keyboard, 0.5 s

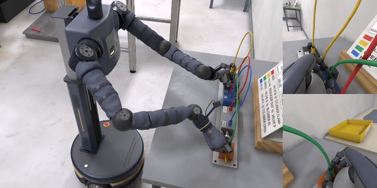R 375 995 734, 71 70 2, 11 -9 -99, 2, tips 21 35 105, 18 58 108, 7 45 62, -11 43 56, -22 42 50. L 480 987 1137, 66 70 -27, -43 6 -90, 4, tips 18 -34 107, 18 -59 108, 6 -45 63, -10 -42 56, -22 -42 51. Base. Camera 1057, -1 68 74, 100 1 0

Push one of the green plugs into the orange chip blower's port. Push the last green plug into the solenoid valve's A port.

R> a1 f11 x2 L> a1 f12 w1 x4
